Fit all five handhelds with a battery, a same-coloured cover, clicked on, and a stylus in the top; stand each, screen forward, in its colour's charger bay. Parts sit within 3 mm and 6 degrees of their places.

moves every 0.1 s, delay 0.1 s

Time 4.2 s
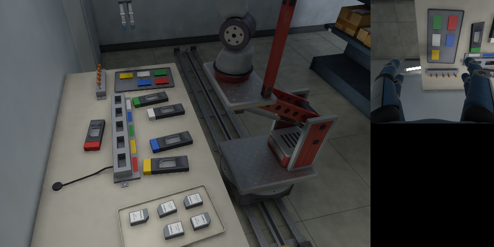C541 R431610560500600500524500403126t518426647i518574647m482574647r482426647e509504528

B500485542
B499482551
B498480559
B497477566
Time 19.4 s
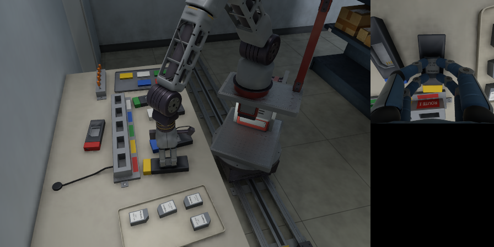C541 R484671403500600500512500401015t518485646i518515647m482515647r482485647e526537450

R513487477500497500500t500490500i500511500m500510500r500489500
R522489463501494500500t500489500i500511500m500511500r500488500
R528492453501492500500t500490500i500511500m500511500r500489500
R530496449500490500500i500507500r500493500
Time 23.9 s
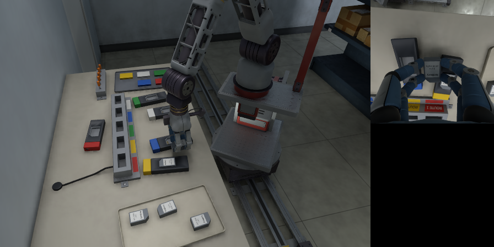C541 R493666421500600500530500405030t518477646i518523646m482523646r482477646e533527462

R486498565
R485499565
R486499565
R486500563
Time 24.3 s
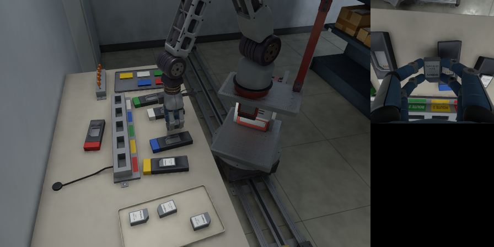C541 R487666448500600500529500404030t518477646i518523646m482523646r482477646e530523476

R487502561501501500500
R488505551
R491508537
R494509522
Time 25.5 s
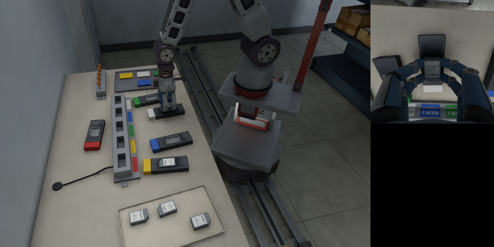C541 R479671479500600500529500404030t518477646i518523646m482523646r482477646e522523490

R500507500
R500504500
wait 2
Rt500509497i500486496m500486496r500513496
Rt500499500i500499500m500499500r500501500
R500500500i500501500m500501500r500499500
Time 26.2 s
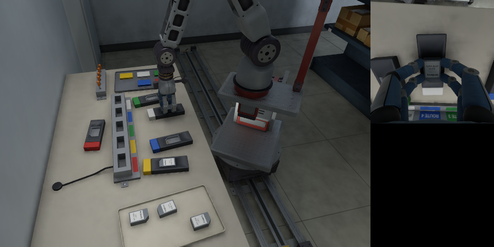C541 R479673479500600500529500404033t518476646i518524647m482524647r482476646e520525490

hold
Rt500500499i500501500m500501500r500500499
R500499500t500499500r500499500
R500493500t500498500i500502500m500502500r500498500
R500486500t500498500r500498500
R500488500
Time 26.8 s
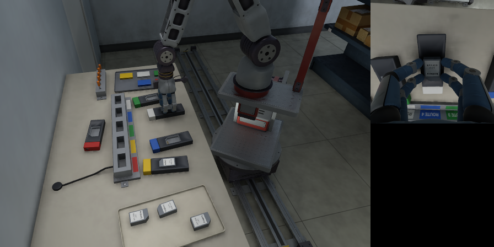C541 R479671479500600500529500404037t518474646i518526647m482526647r482474646e521524490

Rt500499500m500501500r500499500
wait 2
Rt500502501i500497500m500496500r500503501
Rt500506501i500493500m500493500r500506501
Rt500509500i500490500m500490500r500509500
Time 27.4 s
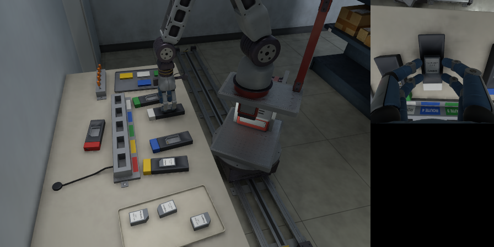C541 R479669479500600500529500404038t518473646i518527647m482527647r482473646e524523491

Rt500508500i500490500m500495500
Rt500506500i500495500m500495500r500506500
Rt500505500i500496500m500495500r500505500
Rt500503499i500495499m500494499r500505499
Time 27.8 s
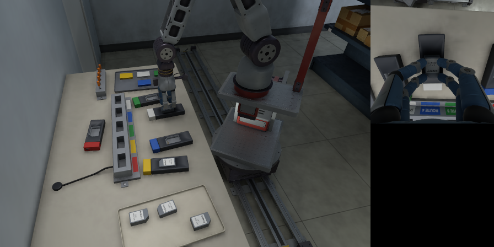C541 R479669479500600500529500404018t518483647i518517647m482519647r482481647e524523491

Rt500509496i500486495m500486495r500513495
R500503500t500502499i500498499m500497499r500503499
R500508501t500498501i500503501m500502501r500498501
R500511501
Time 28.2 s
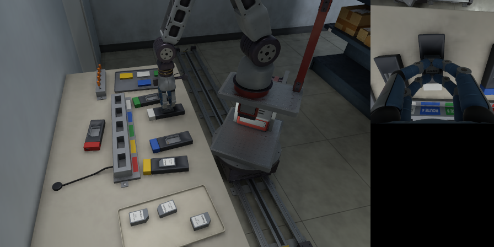C541 R479669479500600500529500404002t518490644i518508644m482508644r482491644e523523491

R500510500m500504502
R500508500t500498501i500504502m500504502
R500506500i500504502m500505502r500497502
R500502500t500497502i500504502m500505502
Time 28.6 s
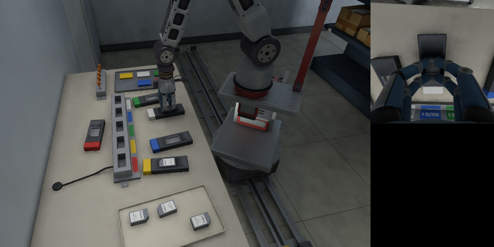C541 R479672479500600500529500404009t519487645i518512645m482511645r482488645e521524490

R500497500i500505502m500506502r500496502
R501494500t500497502
Rt500499500i500501500m500501500r500499500
Rt500501500i500499500m500498500
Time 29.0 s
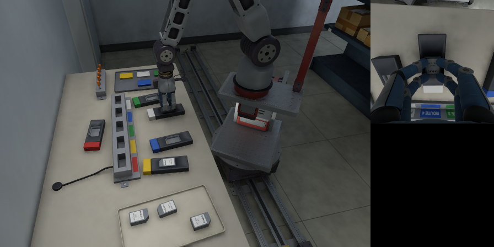C541 R479671479500600500529500404016t519484647i518516647m482516647r482485647e522524490

Rt500501499m500498499r500501499
hold
R499497497t500497500i500502500m500502500r500497500
R499492492t500494500i500506499m500507500r500493500
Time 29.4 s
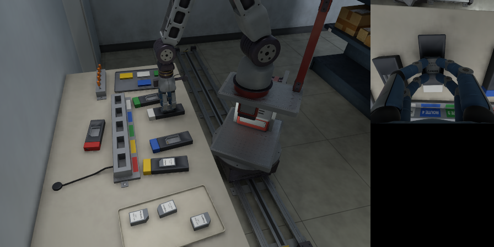C541 R480670479500600500528500404014t519485647i518515647m482515646r482485646e522523491

R497488479t500491500i500509499m500510500r500490500
R494489462t500489500i500511500m500511500r500489500
R492492447t500489500i500512500m500512500r500489500
R492495439t500492500i500509500m500509500r500491500
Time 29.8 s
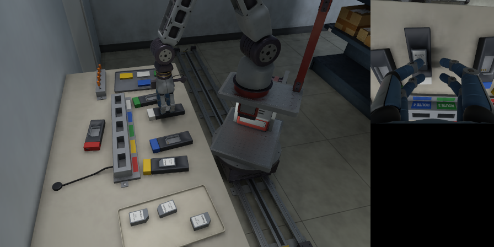C541 R478666467500600500528500404035t519474647i518525647m482525647r482475647e525522487

R491497436i500506500
R491499435
R491499435
R491499435
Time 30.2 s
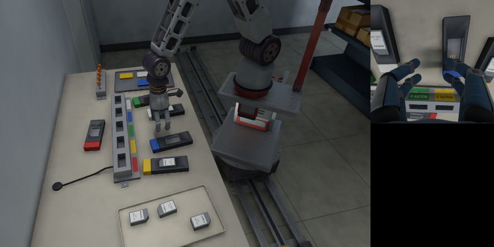C541 R474665440500600500528500404048t519468647i518532647m482532647r482468647e524526474

R490499436
R491499436
R491499435
R491500435500500500500
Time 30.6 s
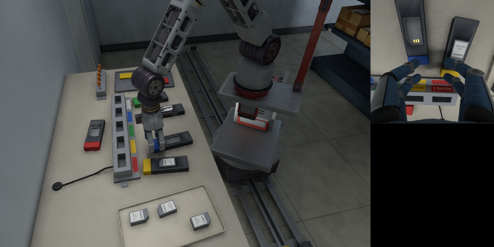C541 R471664413500600500529500404049t519468647i518532647m482532647r482467647e522534460

R491500435
R491499435
R490499435
R490500436
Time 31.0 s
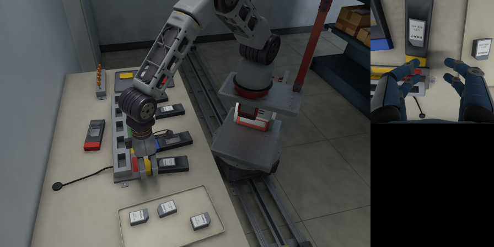C541 R467664386500600501528501404049t519468647i518532647m482532647r482467647e520546445

R491502438499501500500
R492503440
R493506450
R495508464
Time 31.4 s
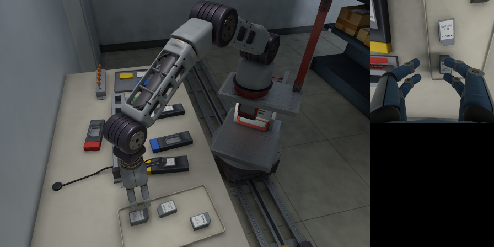C541 R464665360501600501528501404049t519468647i518532647m482532647r482467647e518564431

R496508479
R498507490
R499505497
hold
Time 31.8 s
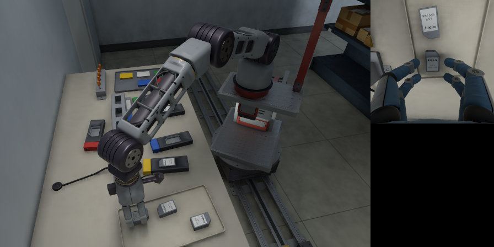C541 R463668352500600501528500404049t519468647i518532647m482532647r482467647e516576425

hold
hold
R500509500
R500518501500501500500
R501520501
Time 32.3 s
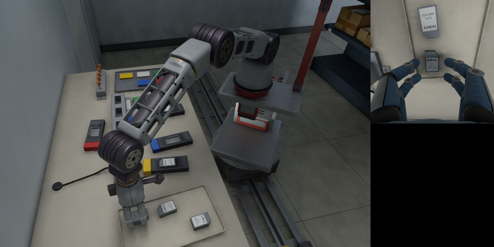C541 R463670352500600500528500404049t519468647i518532647m482532647r482467647e516577424

R500514500
R500508500
R500503500
hold
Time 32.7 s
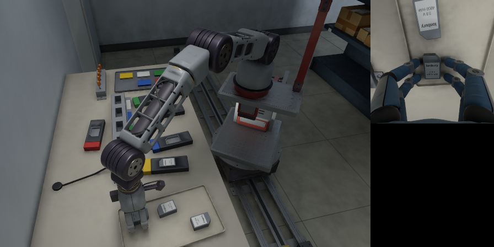C541 R463676352500600500527500404049t519468647i518532647m482532647r482467647e516580424

hold
Rt500502500i500498500m500498500r500502500
Rt500506500i500495500m500495500r500505500
hold
Rt500506500i500495500m500495500r500505500
Rt500506500i500495500m500495500r500505500
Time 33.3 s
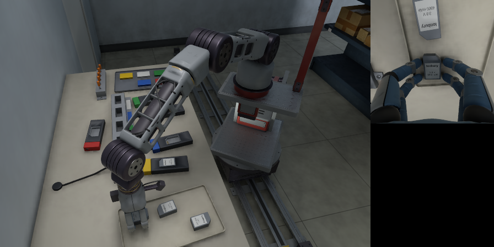C541 R463676352500600500527500404039t519473647i518528647m482528647r482471647e516579424

Rt500506500i500495500m500495500r500505500
Rt500503500i500495500m500495500r500505500
Rt500500499i500500499m500499500r500505500
Rt500506498i500493498m500493498r500506498
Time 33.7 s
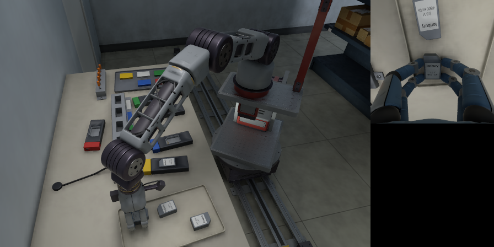C541 R463676352500600500527500404033t519477647i518526647m482525647r482475647e516579424

Rt500514495i500483494m500483494r500516494
Rt500520492i500473490m500473489r500524490
Rt500520492i500472489m500472489r500525490
R500498500
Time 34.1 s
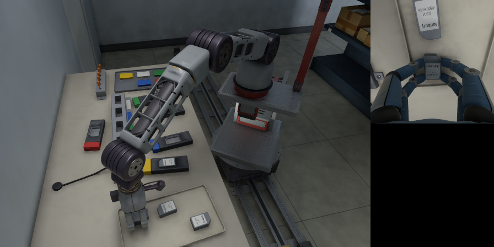C541 R463676352500600500527500404030t519479646i518525646m482524646r482478646e516579424

R500492500500502500500t500519493
R498483502500504500500
R494470510500512500500
R488463521500522500500
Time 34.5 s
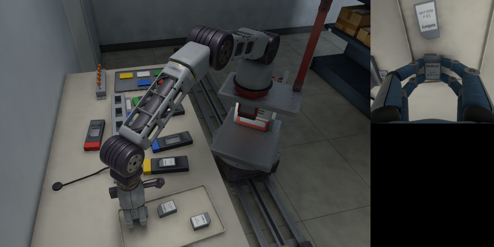C541 R463672353500600500522500403030t519479646i518525646m482524646r482478646e516578424

R479467536500532500500
R472478548500540500500
R468489554500544500500
R468497555500546500500
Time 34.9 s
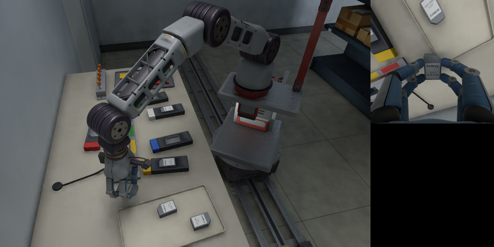C541 R453660369500600500473500404030t519479646i518525646m482524646r482478646e513565434

R468503554501546500500
R468503555501546500500
R467504556501545500500
R466504557500544501500
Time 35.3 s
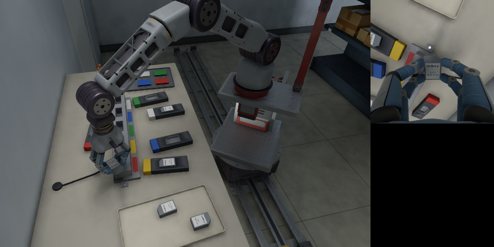C541 R439661392500600500419500441030t519479646i518525646m482524646r482478646e507559445

R466505557500539501500
R466504558500532500500
R466505558501519500500
R466505558
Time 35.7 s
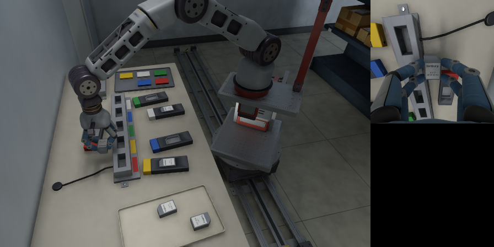C541 R425663416500600500401500489030t519479646i518525646m482524646r482478646e499557458

R467507556
R469509552
R476511540
R484511527
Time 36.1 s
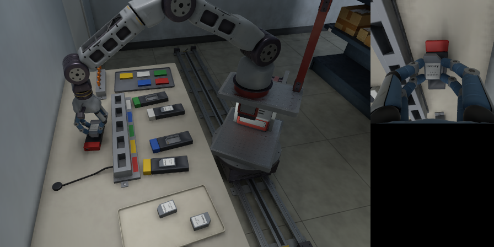C541 R411666439500600501400500492030t519479646i518525646m482524646r482478646e491560469

R491509513
R496507506500500500500
R500504501
hold
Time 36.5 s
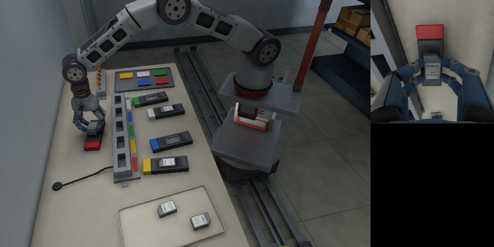C541 R408670444500600500400500491030t519479646i518525646m482524646r482478646e487564473

hold
hold
R502503501499499500500
R503507502499498500500
R502510502
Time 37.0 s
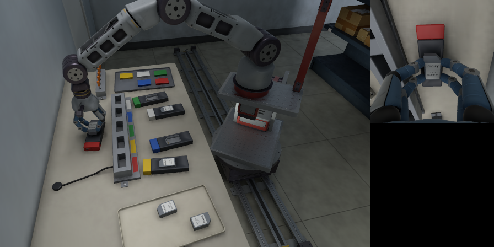C541 R408670444500600500400500491030t519479646i518525646m482524646r482478646e487563473

R501509500
R501506500
hold
R500502500
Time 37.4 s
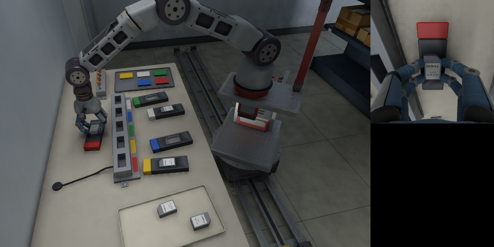C541 R409673445500600500401500490032t519478646i518525646m482524646r482477646e487564473

hold
Rt500514495i500479493m500479493r500519493
R500501500t500505498i500493498m500493498r500507498
R500500500t500499500i500501500m500501500r500500501
Rr500499500
hold
Rt500499500i500501500m500501500r500500499
R500499499t500497500i500502500m500502500r500498500
R500492499i500503500m500503500r500497500
R500486499i500502500m500502500r500498500
R499488499t500498500i500501500m500501500
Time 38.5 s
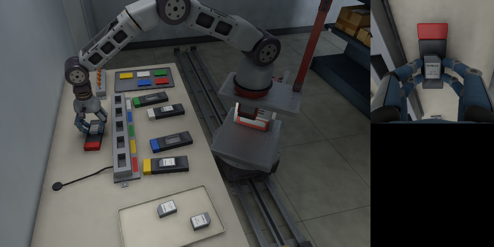C541 R409671445500600500401500490039t519474646i518529646m482528646r482474646e487564473

Ri500499500r500499500
R500500500
hold
Rt500502500i500499500m500498500r500501500
Rt500505500i500496500m500495500r500505500
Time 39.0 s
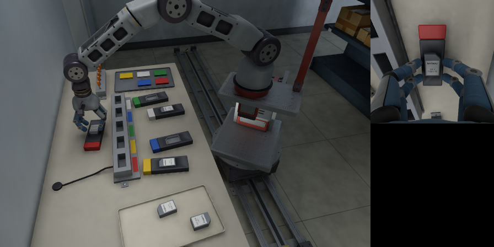C541 R409669444500600500401500490040t519472647i518528646m482528647r482473646e488562473

Rt500508500i500492500m500492500r500508500
Rt500510500i500490500m500490500r500510500
Rt500505500i500489500m500493500r500509500
Rt500505500i500495500m500495500r500504500
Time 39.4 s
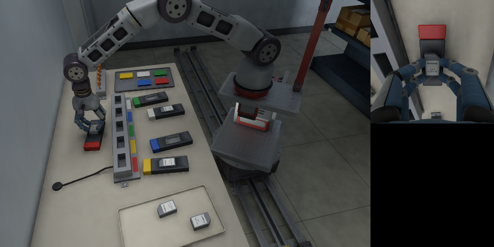C541 R408669444500600500401500490023t519482647i518520646m482520647r482481646e488562473

Rt500503500i500496500m500496500r500503500
Rt500505498i500495498m500493498r500505498
Rt500501500i500499500m500499500r500501500
Rt500503499i500496499m500495499r500504499
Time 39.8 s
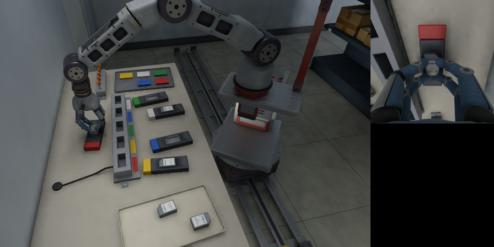C541 R408669444500600500401500490012t519486646i518514646m482514646r482486645e488562473

R500501500t500508497i500488495m500488495r500512495
R500506500t500501500i500499500m500499500r500501500
R500511500t500496502i500504502m500505502r500496502
R500511500
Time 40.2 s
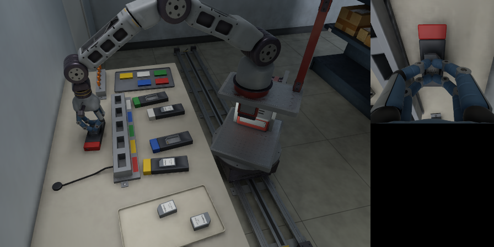C541 R409671444500600500401500490003t519490645i518508644m482508644r482491644e488563473

R500509500
R500508500t500496501i500506502m500506502r500497501
R500505500
R501500500i500506502m500506502r500497501
